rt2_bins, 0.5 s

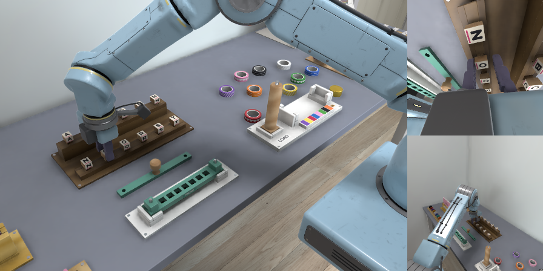R 572 390 39, 0 0 -100, 100 -1 0, 29. Camera -8 635 575, 57 -52 -63, -67 -74 1

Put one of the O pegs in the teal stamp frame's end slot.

0 128 128 129 128 128 128 254
